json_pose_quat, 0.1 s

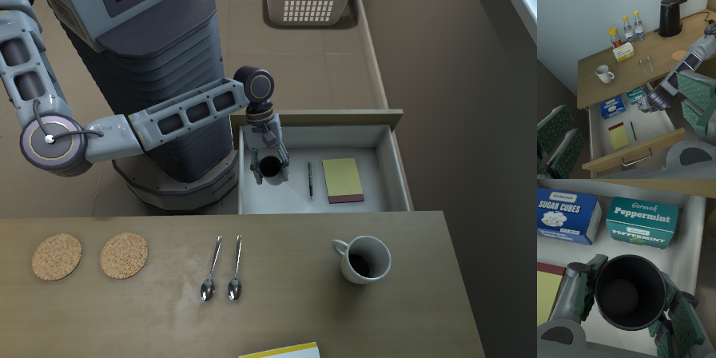R 593 -48 158, 50 -22 -84, -69 -69 -22, 56. L 426 196 631, 54 -66 -52, -78 -63 -2, 112. Camera 854 -367 908, -30 35 -89, 73 69 3
{"right": {"position": [0.593, -0.048, 0.158], "rotation": [0.000, -0.874, 0.392, -0.286], "gripper": 0.056}, "left": {"position": [0.426, 0.196, 0.631], "rotation": [0.204, 0.784, -0.381, 0.446], "gripper": 0.112}}

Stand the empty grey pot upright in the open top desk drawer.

{"right": {"position": [0.591, -0.051, 0.127], "rotation": [-0.069, -0.882, 0.357, -0.299], "gripper": 0.052}, "left": {"rotation": [0.204, 0.783, -0.381, 0.446]}}
